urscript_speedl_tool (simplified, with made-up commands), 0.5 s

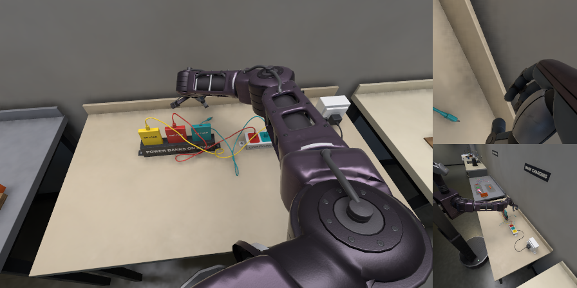R -42 529 602, 43 90 11, -26 1 97, 14, tips 14 21 91, 15 58 92, 5 37 62, -8 34 56, -18 33 50. Base. Head -38 53. Camera 628, 0 80 60, 100 0 0

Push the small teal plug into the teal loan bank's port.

speedl(in_tool([0.033, -0.006, 0.067, 0.00, 0.00, 0.00]), a=5)
rq_move(210)
set_thumb([0.000, 0.000, 0.000])
set_index([0.000, 0.000, 0.000])
set_middle([0.000, 0.000, 0.000])
set_ring([0.000, 0.000, 0.000])
set_little([0.000, 0.000, 0.000])
set_base([0.000, 0.000, 0.000])
set_head([0.00, 0.00])
